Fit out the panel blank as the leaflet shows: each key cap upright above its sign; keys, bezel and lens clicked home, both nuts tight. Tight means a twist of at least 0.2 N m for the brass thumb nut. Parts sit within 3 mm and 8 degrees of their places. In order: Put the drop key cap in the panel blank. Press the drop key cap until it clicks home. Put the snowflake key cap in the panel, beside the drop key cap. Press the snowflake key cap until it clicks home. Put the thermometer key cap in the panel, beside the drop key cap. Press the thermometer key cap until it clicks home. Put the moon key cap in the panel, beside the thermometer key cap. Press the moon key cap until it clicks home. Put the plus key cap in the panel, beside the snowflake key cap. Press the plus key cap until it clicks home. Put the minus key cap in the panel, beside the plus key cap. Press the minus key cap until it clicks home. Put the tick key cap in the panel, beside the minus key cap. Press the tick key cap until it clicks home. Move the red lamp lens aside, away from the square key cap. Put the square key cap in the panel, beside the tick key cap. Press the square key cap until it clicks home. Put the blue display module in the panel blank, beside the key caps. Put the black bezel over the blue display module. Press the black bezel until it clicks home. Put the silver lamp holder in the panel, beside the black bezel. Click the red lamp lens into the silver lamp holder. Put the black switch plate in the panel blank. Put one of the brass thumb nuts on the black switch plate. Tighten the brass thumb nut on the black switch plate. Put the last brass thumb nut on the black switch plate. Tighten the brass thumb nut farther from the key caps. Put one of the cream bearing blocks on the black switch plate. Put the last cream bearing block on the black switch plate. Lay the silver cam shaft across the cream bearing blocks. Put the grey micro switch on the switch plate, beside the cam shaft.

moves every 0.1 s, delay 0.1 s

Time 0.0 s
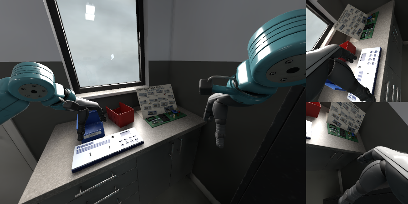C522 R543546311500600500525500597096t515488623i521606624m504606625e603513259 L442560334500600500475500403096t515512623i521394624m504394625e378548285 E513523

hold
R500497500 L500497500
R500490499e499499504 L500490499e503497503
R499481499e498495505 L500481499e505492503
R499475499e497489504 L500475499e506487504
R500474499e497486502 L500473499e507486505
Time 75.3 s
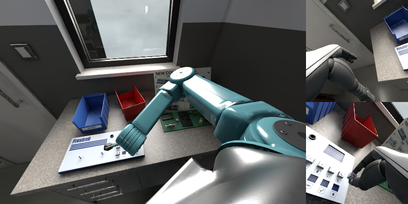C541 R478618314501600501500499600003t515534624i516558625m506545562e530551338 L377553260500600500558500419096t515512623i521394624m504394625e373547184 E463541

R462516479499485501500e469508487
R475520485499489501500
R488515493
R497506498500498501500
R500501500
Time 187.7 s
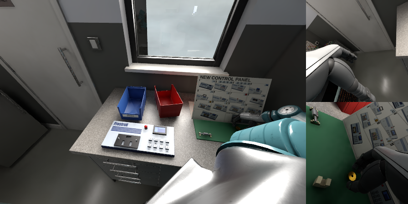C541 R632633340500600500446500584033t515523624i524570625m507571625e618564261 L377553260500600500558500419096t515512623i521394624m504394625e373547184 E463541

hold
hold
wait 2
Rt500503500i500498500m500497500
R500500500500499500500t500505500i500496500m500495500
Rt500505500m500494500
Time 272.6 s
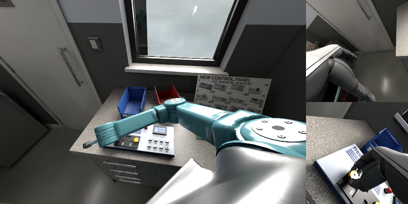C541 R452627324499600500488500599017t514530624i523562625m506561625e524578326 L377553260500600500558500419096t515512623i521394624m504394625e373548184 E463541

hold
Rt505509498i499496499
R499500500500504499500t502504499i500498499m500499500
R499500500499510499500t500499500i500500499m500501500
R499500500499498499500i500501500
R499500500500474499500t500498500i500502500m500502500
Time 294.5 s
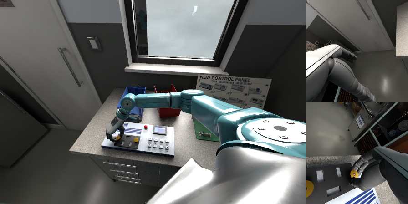C541 R452627325501600501407501462014t514533624i524563625m506560624e544572333 L377553260500600500558500419096t515512623i521394624m504394625e373548184 E463541

R499499499499519501500
hold
hold
hold
R500499499500516500500
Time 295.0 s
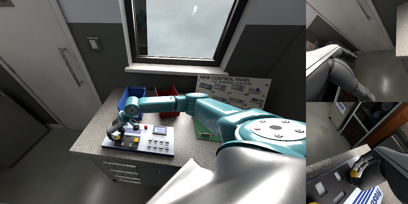C541 R452628325500600500402500478014t514532624i524563625m506560624e547575331 L377553260500600500558500419096t515512623i521394624m504394625e373548183 E463541

R500500499501533500500
R500500499501543500500
R499499499500545500500
R499499500500531501500
R499499500500513501500
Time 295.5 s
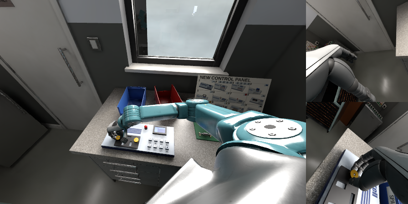C541 R453627324500600500409500541014t512533624i524562625m506561624e547582327 L377553260500600500558500419096t515512623i521394624m504394625e373548184 E463541

hold
Rt510533484i497483493m499485492
hold
R499499501501507500500
R499499501501517500500
R499499500500526500500t511533484
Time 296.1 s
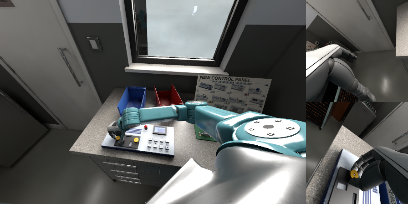C541 R453628325500600500413500549012t512533624i524563625m505559623e545584326 L377553260500600500558500419096t515512623i521394624m504394625e373548184 E463541

R498499500500532500500i497482493m501489495
R498499500500528500500
R498499500501515500500
Rt514533485i495482493
R498499500500501500500
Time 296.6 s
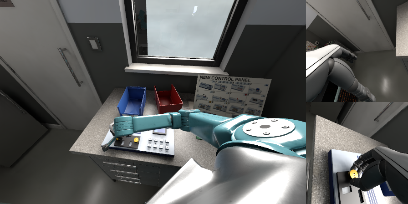C541 R453628325500600500438500578012t510534623i526562625m507559623e539589322 L377553260500600500558500419096t515512623i521394624m504394625e373548184 E463541

Rt515533484
hold
R498499500500503500500t516534484
R499499500500511500500
R499499500500518500500
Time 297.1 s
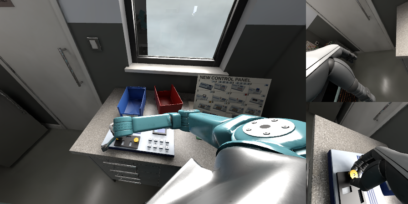C541 R453628325500600500440500580012t510533623i524562625m507559623e538590321 L377553260500600500558500419096t515512623i521394624m504394625e373548184 E463541

R499499500500514500500t517534483i497481492
R499499500500507500500
hold
hold
hold
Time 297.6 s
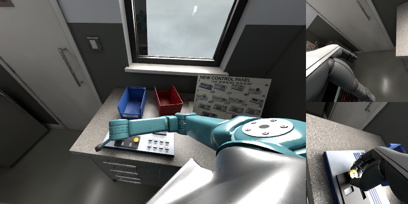C541 R453628324500600499453501588012t511533623i525562625m507559623e535591319 L377553260500600500558500419096t515512623i521394624m504394625e373548184 E463541

R499499500501499500500t510518494i497490497m499494497
R499499500500497500500t500499500i500499500m500499500
R499499500500497500500i500501500m500501500
R499499500500497500500t500499500i500502500m500501500
R500499500500496500500t501499500i500502500m500502500
R500499500500496500500t501498500i500503500m500503500
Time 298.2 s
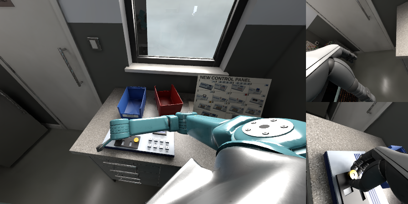C541 R453627324500600500449500586016t510531624i525564625m506560624e536591320 L377553260500600500558500419096t515512623i521394624m504394625e373548183 E463541

R500495500t503491500i499508500m501510501
R500491500t504490500i499507500m500512501
R500487500t504494500i499504500m500509501
R500486500i499500500m500502500
R500488500m500499500
